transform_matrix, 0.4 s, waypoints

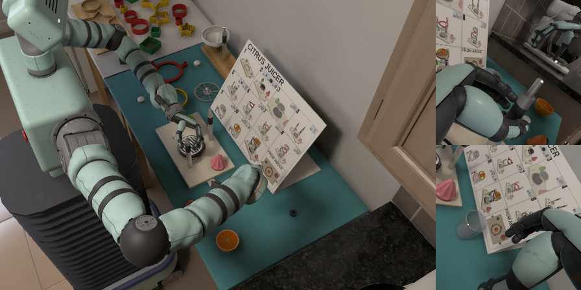R 392 -397 992, 0 1 -100, 76 65 0, 65, tips 12 0 104, 17 78 106, 4 78 105. L 324 -144 927, -52 -82 -23, -84 54 -1, 26, tips 13 -20 105, 18 -58 105, 3 -59 105. Base. Camera 33 -878 1999, 28 52 -81, 88 -48 -1
right matrix: -0.649 0.761 -0.003 0.392 0.761 0.649 0.007 -0.397 0.007 0.002 -1.000 0.992; gripper: 0.065; thumb: 0.012 0.000 0.104; index: 0.017 0.078 0.106; middle: 0.004 0.078 0.105
left matrix: -0.129 -0.845 -0.520 0.324 -0.187 0.535 -0.824 -0.144 0.974 -0.009 -0.227 0.927; gripper: 0.026; thumb: 0.013 -0.020 0.105; index: 0.018 -0.058 0.105; middle: 0.003 -0.059 0.105
base: 0.000 0.000 0.000

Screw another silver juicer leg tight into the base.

right matrix: -0.649 0.761 -0.003 0.392 0.761 0.649 0.006 -0.398 0.006 0.001 -1.000 0.992; gripper: 0.066; thumb: 0.013 0.000 0.104; middle: 0.004 0.079 0.106
left matrix: -0.026 -0.996 -0.085 0.321 -0.226 0.088 -0.970 -0.145 0.974 -0.006 -0.228 0.927; gripper: 0.025; middle: 0.004 -0.059 0.105
base: 0.000 0.000 0.001
